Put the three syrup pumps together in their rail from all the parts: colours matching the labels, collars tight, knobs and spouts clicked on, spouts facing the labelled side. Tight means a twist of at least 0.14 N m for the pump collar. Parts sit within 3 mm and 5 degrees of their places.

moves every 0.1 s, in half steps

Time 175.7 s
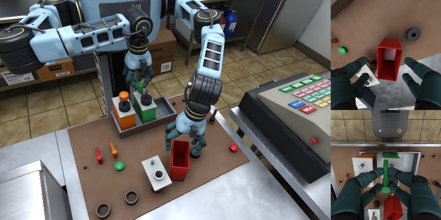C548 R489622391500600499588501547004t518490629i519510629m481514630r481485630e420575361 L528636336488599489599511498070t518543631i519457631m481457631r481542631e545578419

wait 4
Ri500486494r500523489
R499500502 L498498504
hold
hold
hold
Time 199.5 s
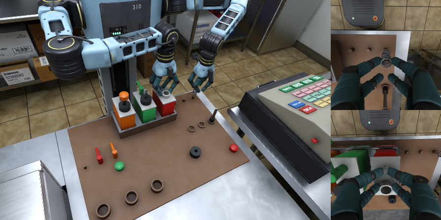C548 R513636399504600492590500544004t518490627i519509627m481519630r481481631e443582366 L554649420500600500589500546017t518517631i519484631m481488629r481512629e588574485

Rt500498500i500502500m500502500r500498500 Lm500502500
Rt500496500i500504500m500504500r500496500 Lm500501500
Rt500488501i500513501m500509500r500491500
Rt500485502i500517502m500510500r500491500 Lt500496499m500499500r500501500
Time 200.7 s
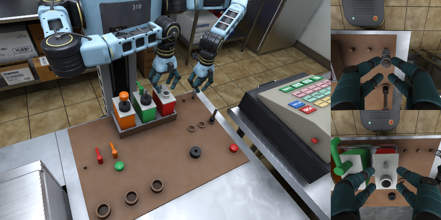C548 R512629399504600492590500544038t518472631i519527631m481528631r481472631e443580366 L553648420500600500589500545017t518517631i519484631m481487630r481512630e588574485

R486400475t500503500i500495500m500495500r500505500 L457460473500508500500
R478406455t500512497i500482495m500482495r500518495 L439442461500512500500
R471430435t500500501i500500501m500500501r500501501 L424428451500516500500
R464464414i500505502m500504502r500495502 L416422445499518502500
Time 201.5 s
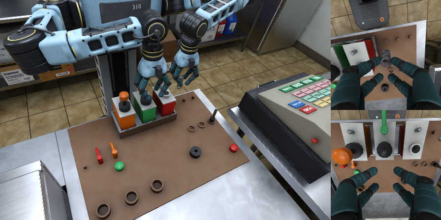C548 R501618372504600493590500545029t518477631i519522631m481522631r481477631e426576361 L529625403500600501596500528017t518517631i519484631m481488629r481512629e580560460

R422540408 L421434452499516502500t500496499
R412540414499498502500 L437450461499512502500t500494498i500509497m500503499r500497499
R406542422e402522503 L457470475499508502500t500493497i500511496m500505498r500495498
R404546430e401522509 L477486488t500493498r500495499
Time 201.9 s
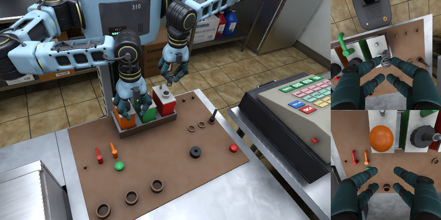C548 R485625357504600493589500545029t518477631i519522631m481522631r481477631e410581360 L518617396500600501598500521016t518516630i519484631m481491628r481508628e573554450

R407558440e409524514 Lt500496499i500507498m500499500r500500501
R416574449e421526518 Lt500498500i500505499m500495502r500505502
R431590460501500503500
R449602469
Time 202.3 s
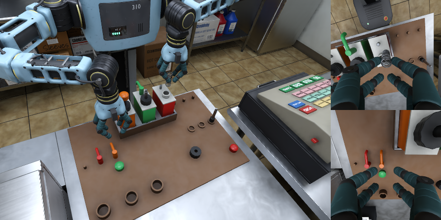C548 R472639348503600493589500546029t518477631i519522631m481522631r481477631e395585363 L518616396499600500598501521017t518517631i519484631m481488629r481511629e572553450

R467600481
R483584493500500500500
R493556501
R498528504
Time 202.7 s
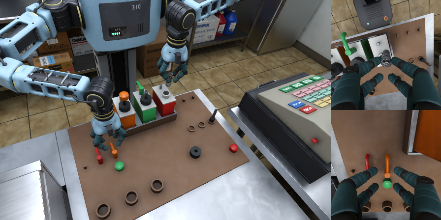C548 R469652346503600494589500546029t518477631i519522631m481522631r481477631e392591364 L518616396499600500598501521017t518517631i519484631m481487630r481512629e572554450

hold
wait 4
R501498503 L501500503
R503498504 L503500504
hold
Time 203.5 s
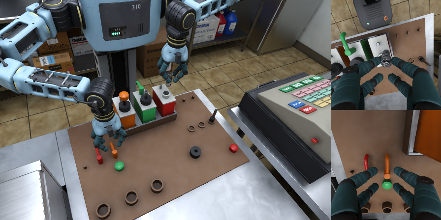C548 R469653346503600494589500546029t518477631i519522631m481522631r481477631e392591365 L518616396499600500598501521017t518517631i519484631m481487630r481512629e572554450

hold
hold
hold
R501510503 L497502494
R501520503 L495506484
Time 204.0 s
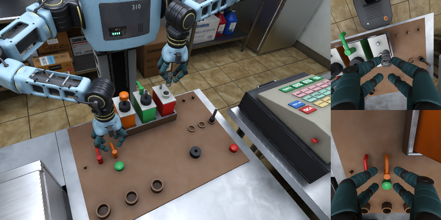C548 R469654346503600494589500546029t518477631i519522631m481522631r481477631e392591364 L518617395499600500598501521017t518517631i519484631m481487630r481512629e572554450

R503532504 L491510473501500498500
R503538504 L491512470499500497500
R503540504 L491510473499500497500
R501538503t500505500i500495500m500495500r500505500 L494508481
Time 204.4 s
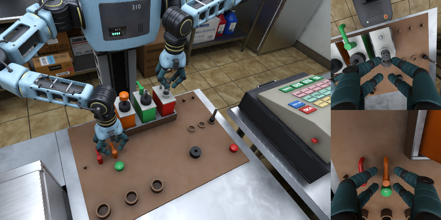C548 R470660346503600494589500546029t518477631i519522631m481522631r481477631e393594364 L517619390500600501598499521017t518517631i519484631m481487630r481512629e569554445

R501528503
R498520504t500506500i500495500m500495500r500505500 L499504497
R499510502t500506500i500495500m500495500r500505500 L499504502
R499504502t500503499i500496499m500496499r500504499 L499506502
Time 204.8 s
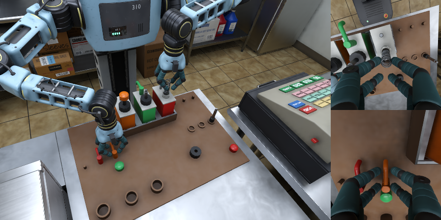C548 R469664346503600494589500546017t518484631i519517631m481517631r481483631e394595365 L516620389500600501598499521017t518517631i519484631m481487630r481512629e568555444

Rt500511495i500483493m500483493r500517493 L499506502
Rt500517491i500473486m500473486r500528486 L501506503
Rt500516492i500475486m500472485r500528485 L501506503
Rt500512495i500481491m500475488r500525488 L500506504
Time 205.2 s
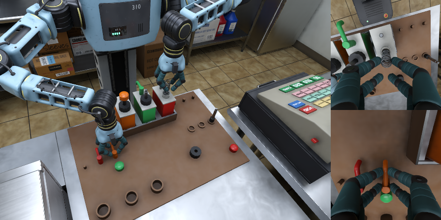C548 R469664346503600494589500546004t518490628i519509629m481514630r481486630e394595365 L516621389500600501598499521017t518517631i519484631m481487630r481512629e569555444

L500506504
L499508502
Ri500482491m500477488r500524488
R502494501t500510495i500483491m500478489r500522489
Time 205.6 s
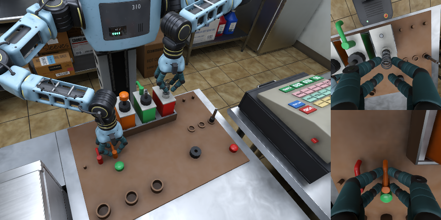C548 R469664346503600494589500546004t518489629i519510629m481514630r481486630e394595365 L516622389500600501598499521016t519517631i519485631m481487630r481512629e569555443

R501486503t500510496i500484492m500479490r500521490
R501476503t500509496i500485492
R499468502m500480490r500520490
R499464502i500486493m500480491r500520491
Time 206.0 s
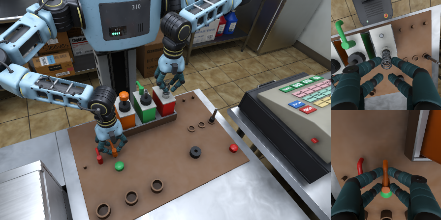C548 R469660346504600493589500546004t518489629i519510629m481514630r481486630e393594365 L516622389500600501598499521016t519517631i519485631m481487630r481512629e569556443

R499466502
R501472503e504486497
R502480501e504488497
Rt500508497
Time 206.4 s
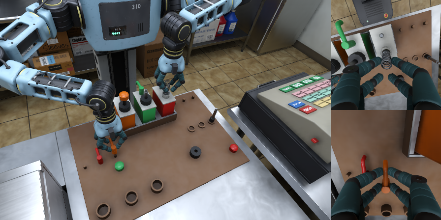C548 R469655346504600493589500546004t518489629i519510629m481514630r481486630e393592364 L516622389500600501598499521016t519517631i519485631m481487630r481512629e569555443

Ri500487494
Rm500481491 L501500503
Rr500519491
hold
Rt501507497i500488495m500482492r500518492 L501494503
L501480503
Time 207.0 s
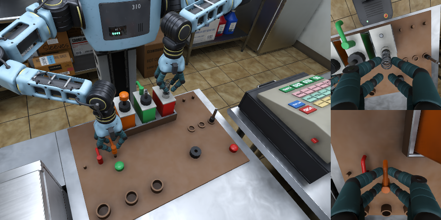C548 R470655346503600494589500546005t519489629i519510629m481514630r481486630e393592364 L516621389500600501598499521016t518517631i519485631m481487630r481512629e569555443

L503472511498500499500
L507474522496500498500
L508482533496500500500
L509490539496500500500
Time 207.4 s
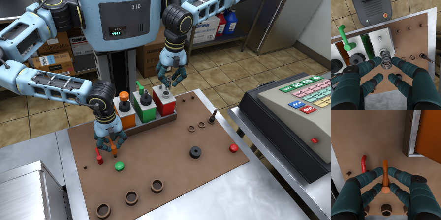C548 R469655346503600494589500546005t519489629i519510629m481514630r481486630e393592364 L517618392501600498598500521016t518517631i519485631m481487630r481512629e570554447

L509496534496500500500
hold
Ri500488494
hold
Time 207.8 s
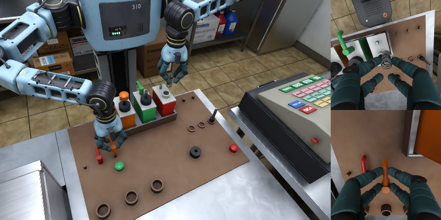C548 R470655346503600494589500546005t519489629i519510629m481514630r481486630e393592364 L518617395501600497598500521016t518517631i519485631m481487630r481512629e572553450

hold
L497502494502500501500
L494506486
L492510476504500500500
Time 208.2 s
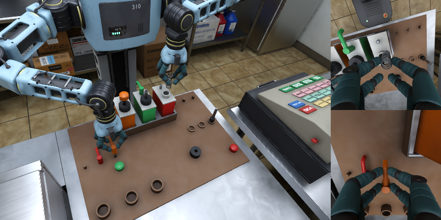C548 R470655346503600494589500546005t519489629i519510629m481514630r481486630e393592364 L518618394501600498598500521016t518517631i519485631m481487630r481512629e572554449

L491512473504500500500
L491510475504500502500
L493508483
L496506491
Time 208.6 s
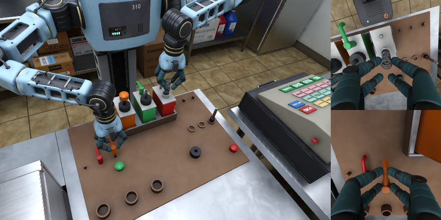C548 R469655346503600494589500546005t519489629i519510629m481514630r481486630e393592364 L516620389500600500598500521016t518517631i519485631m481487630r481512629e569555444

L498506499500500500500i500504499
hold
L501504503
L501506503
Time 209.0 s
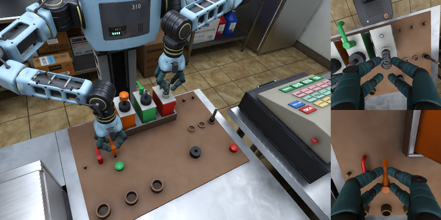C548 R469655346503600494589500546005t519489629i519510629m481514630r481486630e393592364 L516621389500600501598500521017t518517631i519484631m481487630r481512629e569555444

L501506503
L499506502i500503498
L499506502m500499500
L499508502i500503499
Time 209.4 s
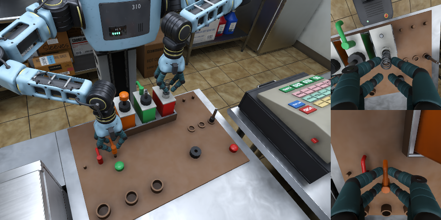C548 R470655346503600494589500546005t519489629i519510629m481514630r481486630e393592364 L516622389500600500598500521017t519517631i519484631m481487630r481512629e569556443

L501508503t500497499i500505499m500501500
Lm500501500
Lt500497499r500499500
hold
hold
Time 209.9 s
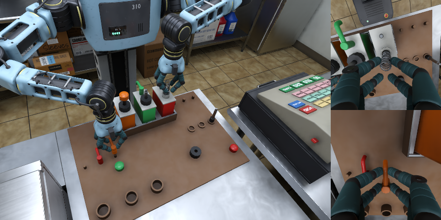C548 R469655346503600494589500546005t519489629i519510629m481514630r481486630e393592364 L516623389500600500598500521016t519516631i519484631m481488630r481511629e569556443

L501488503
L502476505
L503472515497500501500
L507476526495500502500
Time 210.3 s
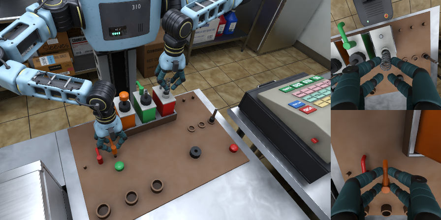C548 R470655346503600494589500546005t519489629i519510629m481514630r481486630e393592364 L517620390500600500598500521016t518516631i519484631m481488630r481511629e569555444

L511484535493500501500
L512492538r500501500
L509496527496500500500m500499500
Lt500498500i500504499
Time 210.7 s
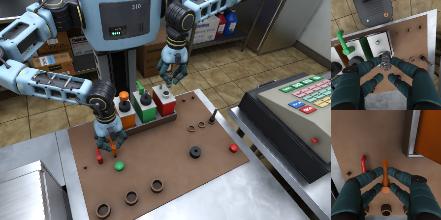C548 R470655346503600494589500546005t519489629i519510629m481514630r481486630e393592364 L518618395499600496598501521016t519516631i519484631m481487630r481512629e573554450

hold
R499500502 Lt500497499i500505498m500501500
Rt499507498i501489495m501481491r501519491 Lt500498499m500500501
L500500504i500503499m500499500r500501500
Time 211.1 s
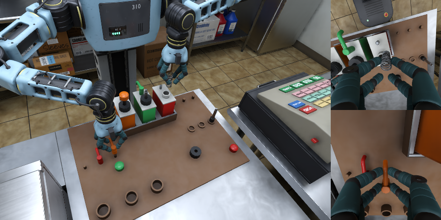C548 R470655346503600494589500546005t519489629i519510629m481514630r481486630e393592364 L518618395499600496598501521016t518516631i519484631m481487630r481512629e573554451

L498502499502500501500m500498501r500502501
Rt500506497i501490495m501483492r501517492 L497506489i500503499m500499500r500501500
Rt500505498i501491496m501484493r501516493 L494508481t500497499i500505499m500502500r500499500
Rt500504499i501492497m501486494r501515494 L491512473502500501500m500502499
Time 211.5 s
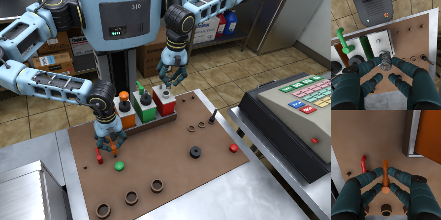C548 R470655346503600494589500546005t518489630i519510629m481514630r481486630e393592364 L518619393499600497598502521016t519516631i519484631m481487630r481513630e572555449

Ri501492497m501485494r501515494 L491512475r500498500
Ri501492497m501485494r501515494 L493510478502500501500
Ri501493497m501486494r501514494 L496506487
Rt500503499i501495498m501488495r501512495 L498504495m500499500r500501500
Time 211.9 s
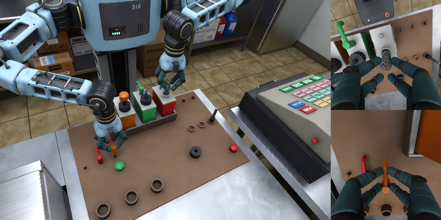C548 R469655346503600494589500546005t518489630i519510629m481514630r481485631e393592364 L517621389499600498598502521016t518516631i519484631m481488629r481511630e570556445

Rt500502499i501496498m501489495r501511495 L500504500500500500500i500504499m500498501
Ri501497498m501490496r501510496 L499504502t500498500i500503499r500502501
Ri501497498m501490496r501510496 L499506502
Ri501495498m501489495r501512495 L499506502
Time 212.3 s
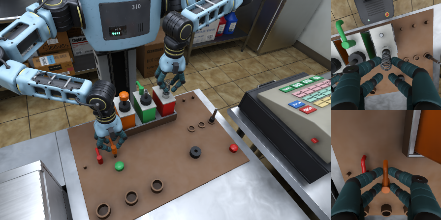C548 R469655346503600494589500546006t518488630i519511629m481514630r481485630e393592364 L516622389499600499598502521016t518517631i519484631m481487630r481513630e570556444

Rt500504498i501493497m501487494r501514494 L501506503t500498499i500502499m500499500r500501500
Rt500505498i501491497m501485494r501515494 L500506504t500499499m500498500r500501500
Ri501490496m501484493r501516493 L501506503
Rt500506497i501489495m501482492r501518492 L501508503t500499500r500501500
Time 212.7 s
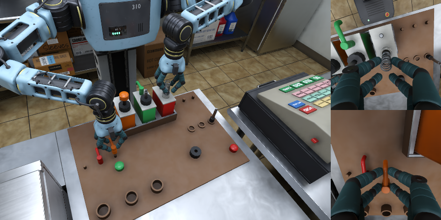C548 R469655346503600494589500546005t518489630i519510629m481514630r481486630e393592364 L516623389499600499598502521017t519517631i519484631m481485630r481514631e570557444

Ri501490495m501483492r501518492 Lt500497499i500506498m500503499r500497499
Rt500506498i501490496m501483493 L501504503
Rt500507498i501488495m501481492r501519491 Lt500497499
Rt500508497i501487494m501479490r501521490 Li500505499
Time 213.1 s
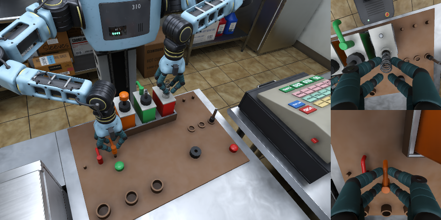C548 R469655346503600494589500546005t518489630i519510629m481514630r481486630e393592364 L516624389499600499598502521015t519516630i519485631m481488629r481512630e570557444

Ri501487494m501480491
Rt500507497i501489495m501482492r501519492
Rt500506498i501491496m501484493r501517493
Rt500505498i501491496r501516493 L502488501t500497499m500501500
Ri501492496m501485493 L504476500
Ri501492497m501485494r501515493 L513472498502500501500
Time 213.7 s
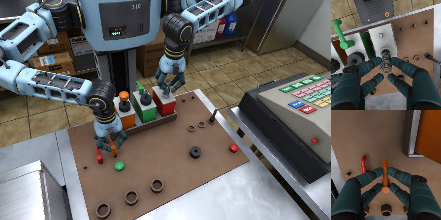C548 R470655346503600494589500546005t518489630i519510629m481514630r481486630e393592364 L517622389499600499598502521015t519516630i519485631m481488629r481511630e570556444

L522478498
L530488495504500502500i500504498m500499500
L532494494504500502500t500498500r500501501
L524498497i500504499m500498501
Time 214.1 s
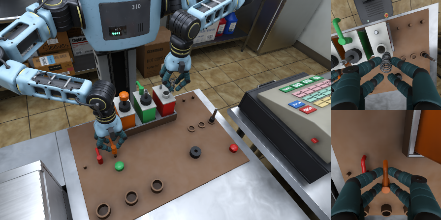C548 R469655346503600494589500546005t518489630i519510629m481514630r481486630e393592364 L521619388498600501598502521015t518516631i519485631m481488629r481511630e572557446

Lr500501500
Li500503499
Lt500498499m500499500r500501500
Li500502499m500499500r500502500
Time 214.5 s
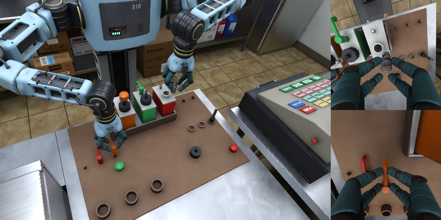C548 R470655346503600494589500546005t518489630i519510629m481514630r481486630e393592364 L523619387497600501598502521016t518516631i519485631m481487630r481512630e572557446

Lt500499500
L496502503m500499500
L487504507498500499500t500497500i500505499m500501500r500498500
L478508511t500497499
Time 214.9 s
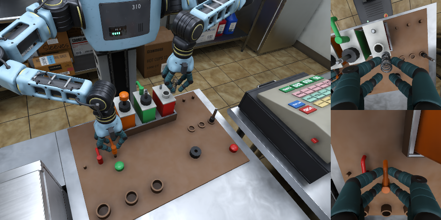C548 R470655346503600494589500546005t518489630i519510629m481514630r481486630e393592364 L522620388497600501598502521016t518517631i519484631m481486630r481514630e572557446

L470510514497500496500i500504499e488490492
L471510512i500503499r500501500
L477508510t500498499m500499500
L485506508i500502499
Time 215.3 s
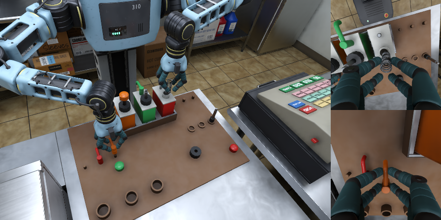C548 R469655346503600494589500546005t518489630i519510629m481514630r481486630e393592364 L517622389499600500598501521016t518516631i519484631m481487630r481513630e570556445

L492506507t500499500
L497506505m500499500r500501500
hold
L499504502
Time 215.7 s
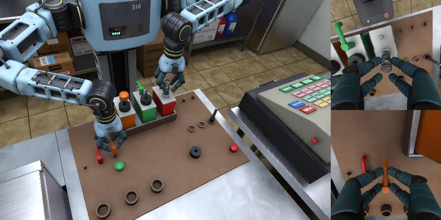C548 R470655346503600494589500546005t518489630i519510629m481514630r481486630e393592364 L516623390499600500598501521016t518516631i519484631m481486630r481514630e570556444

L499506502
L499506502i500502500
L501506503
L501506503r500501501
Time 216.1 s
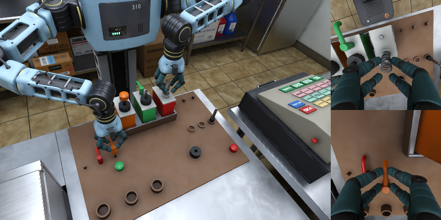C548 R469655346503600494589500546005t518489630i519510629m481514630r481486630e393592364 L516624390499600500598501521016t518516631i519484631m481485630r481514630e570556444

L501508503m500499501
hold
L499504502
Lt500501500i500499500m500499500r500501500
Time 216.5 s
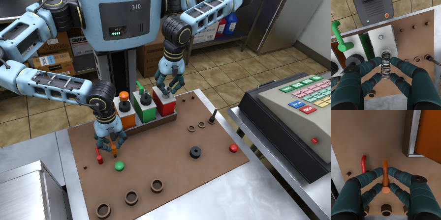C548 R470655346503600494589500546005t518489630i519510629m481514630r481486630e393592364 L516625390499600500598501521014t518515631i519486631m481484631r481515631e570557444

Lt500501500
hold
Li500499500
hold
L500498504
L499500506
L499500511
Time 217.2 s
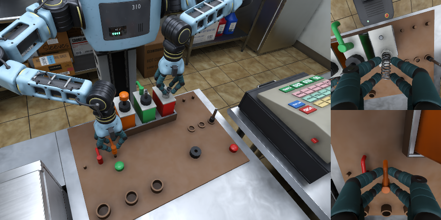C548 R469655346503600494589500546005t518489630i519510629m481514630r481486630e393592364 L516625390499600500598501521016t518516631i519484631m481484631r481516631e570557444

L498500512
L500498513
L497498514
L497498514
